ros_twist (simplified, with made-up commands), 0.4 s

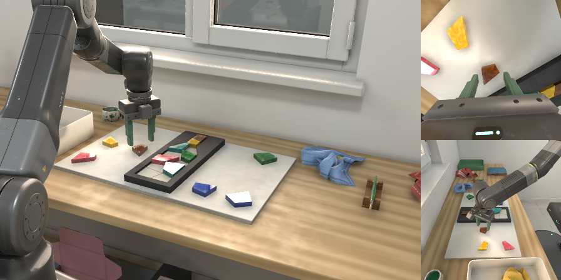R 676 182 52, 0 0 -100, 88 -47 0, 55. Base. Camera -330 -565 605, 81 42 -41, 47 -88 3

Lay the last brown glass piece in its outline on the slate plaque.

twist: {linear: {x: -0.001, y: 0.001, z: -0.036}, angular: {x: -0.01, y: -0.02, z: 0.03}}
gripper: {position: 0.055}
cmd_vel: {linear: {x: 0.000, y: 0.000}, angular: {z: 0.000}}
